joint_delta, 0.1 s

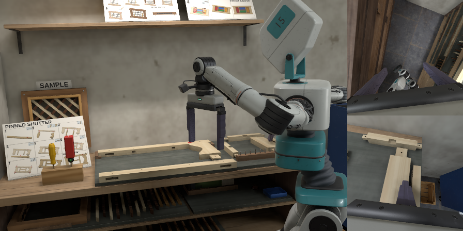R joints 97 129 -114 134 -135 69 71, 232 -579 66, 26 -41 -87, -83 -56 2, 0. L joints 148 81 -117 111 -71 115 -86, 328 422 305, 1 0 -100, 88 -47 1, 128. Torso joints 336. Base. Camera -15 1515 620, 38 -91 -19, -92 -38 -4

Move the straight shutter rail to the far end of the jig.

R519471469489494498521500 L499494500497503499503500 T499
